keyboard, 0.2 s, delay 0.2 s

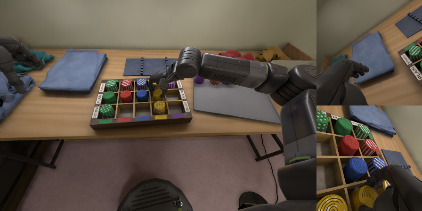R 11 402 380, 1 100 0, -77 0 63, 35, tips 15 22 125, 24 71 125, 6 72 125, -10 40 65, -21 39 59. L -361 229 277, 0 100 0, 19 0 -98, 96, tips 15 12 123, 21 -106 124, 4 -106 125, -13 -107 122, -28 -104 102. Base. Head -11 43. Camera 465, 3 79 61, 100 -3 0

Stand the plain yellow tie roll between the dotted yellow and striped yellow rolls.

R> z23 thumb 0 -2 0 index 0 2 0 middle 0 2 0
